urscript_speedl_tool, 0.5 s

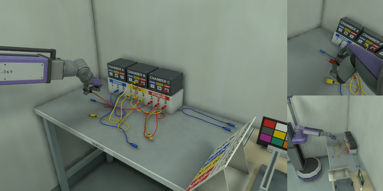R -292 541 1081, -26 96 13, 50 2 87, 0, tips 18 36 104, 20 58 104, 7 33 70, -8 29 64, -17 31 57. Base. Camera 1423, -1 46 89, 100 2 0

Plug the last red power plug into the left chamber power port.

speedl(in_tool([-0.015, 0.113, -0.009, -0.28, 0.03, 0.96]), a=5)
rq_move(255)
set_thumb([0.000, 0.000, 0.000])
set_index([0.000, 0.000, 0.000])
set_middle([0.000, 0.000, 0.000])
set_ring([0.000, 0.000, 0.000])
set_little([0.000, 0.000, 0.000])
set_base([0.000, 0.000, 0.000])
